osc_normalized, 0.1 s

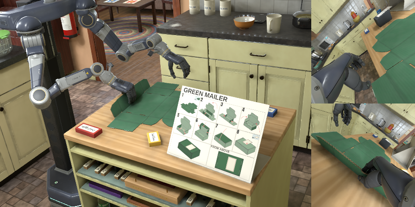R 498 -27 21, 12 18 -98, 95 26 16, 0, tips 20 41 123, 20 53 125, 1 51 125, -12 49 121, -28 54 110. L 643 238 63, 21 0 -98, -98 0 -21, 52, tips 15 -13 124, 22 -80 125, 4 -80 125, -12 -81 122, -27 -83 110. Base. Camera 1567 -1402 885, -49 74 -46, 85 51 -9

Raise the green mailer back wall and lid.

[0.000, 0.000, 0.000, 0.006, -0.008, -0.003, 1.00, 0.000, 0.000, 0.000, 0.000, 0.000, 0.000, 0.000, 0.000, 0.000, 0.000, 0.000, 0.000, 0.000, 0.000, 0.000, 0.000, 0.000, 0.000, 0.000, 0.000, 0.000, -0.09, 0.000, 0.000, 0.000, 0.000, 0.000, 0.000, 0.000, 0.000, 0.000, 0.000, 0.000, 0.000, 0.000, 0.000, 0.000, 0.000, 0.000, 0.000]
